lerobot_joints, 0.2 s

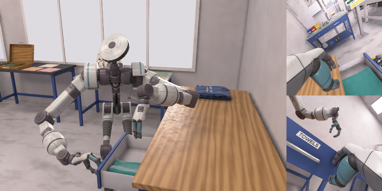R joints 59 49 -49 94 -12 28 62, 732 -113 691, 42 70 -57, 30 49 82, 43, tips 21 26 153, 30 89 155, 6 89 154. L joints 105 46 -61 112 57 -83 45, 769 137 947, 0 0 -100, -97 24 0, 43, tips 21 -26 153, 30 -89 154, 6 -89 155. Torso joints 323. Base. Camera 2015 41 1587, -95 9 -31, 10 99 0
{"right_j1.pos": 58.7, "right_j2.pos": 48.7, "right_j3.pos": -48.7, "right_j4.pos": 94.1, "right_j5.pos": -12.3, "right_j6.pos": 28.3, "right_j7.pos": 61.5, "right_grip.pos": 36, "right_thumb_x.pos": 21.4, "right_thumb_y.pos": 26.2, "right_thumb_z.pos": 152.8, "right_index_x.pos": 30.0, "right_index_y.pos": 89.4, "right_index_z.pos": 154.6, "right_middle_x.pos": 5.8, "right_middle_y.pos": 89.5, "right_middle_z.pos": 154.3, "left_j1.pos": 105.3, "left_j2.pos": 46.5, "left_j3.pos": -60.9, "left_j4.pos": 112.3, "left_j5.pos": 57.0, "left_j6.pos": -82.8, "left_j7.pos": 44.7, "left_grip.pos": 36, "left_thumb_x.pos": 20.9, "left_thumb_y.pos": -26.2, "left_thumb_z.pos": 153.3, "left_index_x.pos": 29.8, "left_index_y.pos": -89.3, "left_index_z.pos": 154.4, "left_middle_x.pos": 5.6, "left_middle_y.pos": -89.2, "left_middle_z.pos": 154.6, "t1.pos": 323.2, "forward.pos": 0.0, "left.pos": 0.0, "turn_left.pos": 0.0}

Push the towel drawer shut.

{"right_j1.pos": 59.9, "right_j2.pos": 47.1, "right_j3.pos": -49.8, "right_j4.pos": 93.7, "right_j5.pos": -12.9, "right_j6.pos": 26.9, "right_j7.pos": 61.7, "right_grip.pos": 37, "right_thumb_x.pos": 21.4, "right_thumb_y.pos": 25.6, "right_thumb_z.pos": 153.0, "right_index_x.pos": 30.1, "right_index_y.pos": 93.7, "right_index_z.pos": 155.3, "right_middle_x.pos": 5.8, "right_middle_y.pos": 89.5, "right_middle_z.pos": 154.4, "left_j1.pos": 105.3, "left_j2.pos": 46.5, "left_j3.pos": -60.8, "left_j4.pos": 112.3, "left_j5.pos": 57.0, "left_j6.pos": -82.7, "left_j7.pos": 44.7, "left_grip.pos": 36, "left_thumb_x.pos": 20.8, "left_thumb_y.pos": -26.3, "left_thumb_z.pos": 153.3, "left_index_x.pos": 29.9, "left_index_y.pos": -89.9, "left_index_z.pos": 154.2, "left_middle_x.pos": 5.2, "left_middle_y.pos": -89.5, "left_middle_z.pos": 153.9, "t1.pos": 323.2, "forward.pos": 0.0, "left.pos": 0.1, "turn_left.pos": 0.0}
